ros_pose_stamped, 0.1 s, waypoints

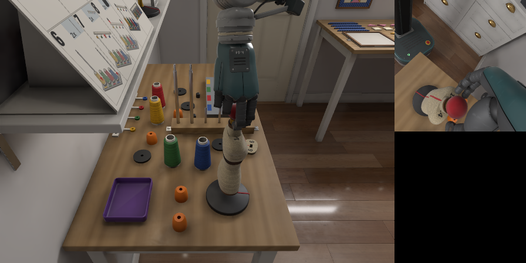R 466 -296 297, 8 -30 -95, -24 92 -31, 48, tips 15 16 124, 24 78 126, 6 78 125, -10 40 66, -21 39 60. Base. Camera 475 139 591, 13 -76 -63, -99 -16 -1
pose: {position: {x: 0.4662, y: -0.2958, z: 0.2968}, orientation: {x: -0.124, y: 0.979, z: -0.158, w: 0.021}}
gripper: {position: 0.0475}
thumb: {thumb_x: 0.0152, thumb_y: 0.0158, thumb_z: 0.1242}
index: {index_x: 0.0236, index_y: 0.0783, index_z: 0.1259}
middle: {middle_x: 0.0062, middle_y: 0.0783, middle_z: 0.1252}
ring: {ring_x: -0.0099, ring_y: 0.0400, ring_z: 0.0663}
little: {little_x: -0.0214, little_y: 0.0390, little_z: 0.0596}
base: {forward: 0.0000, left: 0.0000, turn_left: 0.000}

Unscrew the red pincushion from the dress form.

pose: {position: {x: 0.4658, y: -0.2962, z: 0.2962}, orientation: {x: 0.125, y: 0.979, z: -0.159, w: -0.018}}
gripper: {position: 0.0483}
thumb: {thumb_x: 0.0153, thumb_y: 0.0158, thumb_z: 0.1243}
index: {index_x: 0.0235, index_y: 0.0779, index_z: 0.1258}
middle: {middle_x: 0.0062, middle_y: 0.0781, middle_z: 0.1252}
ring: {ring_x: -0.0100, ring_y: 0.0405, ring_z: 0.0664}
little: {little_x: -0.0211, little_y: 0.0390, little_z: 0.0599}
base: {forward: -0.0001, left: -0.0001, turn_left: 0.000}
